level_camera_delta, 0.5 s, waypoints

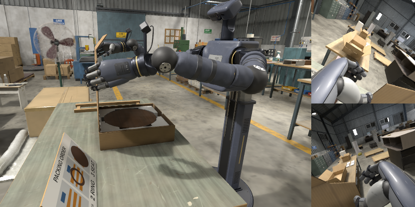R -303 63 1115, -32 45 -83, -94 -27 22, 39, tips 15 20 124, 21 74 126, 4 73 125, -12 74 122, -27 76 109. L -182 99 613, -67 34 66, 70 0 71, 39, tips 15 -20 124, 21 -73 125, 4 -74 125, -13 -74 122, -28 -76 110. Base. Camera 428, 1 30 95, 100 -3 0

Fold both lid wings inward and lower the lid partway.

R468533514477494477501t500500500i500500500m500500500r500500500l500500500 L500500500500500500501t500500500i500501500m500500500r500500500 B500500500
